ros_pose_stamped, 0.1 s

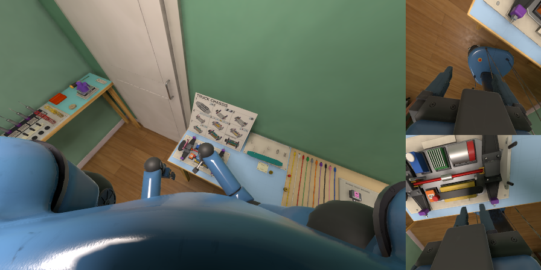R 349 21 914, 0 0 -100, -34 -94 -1, 29. L 255 250 904, 0 0 -100, 0 -100 0, 94. Base. Camera 96 8 1727, 49 5 -87, 11 -99 0
right_pose: {position: {x: 0.3495, y: 0.0211, z: 0.9138}, orientation: {x: -0.985, y: 0.170, z: -0.001, w: 0.002}}
right_gripper: {position: 0.0286}
left_pose: {position: {x: 0.2553, y: 0.2502, z: 0.9036}, orientation: {x: 1.000, y: 0.000, z: 0.000, w: 0.000}}
left_gripper: {position: 0.0940}
base: {forward: 0.0000, left: 0.0000, turn_left: 0.000}

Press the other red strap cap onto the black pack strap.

right_pose: {position: {x: 0.3233, y: -0.0330, z: 0.9126}, orientation: {x: -0.985, y: 0.170, z: -0.001, w: 0.000}}
left_pose: {position: {x: 0.2553, y: 0.2498, z: 0.9037}, orientation: {x: 1.000, y: 0.000, z: 0.001, w: 0.000}}
base: {forward: 0.0001, left: 0.0001, turn_left: 0.000}
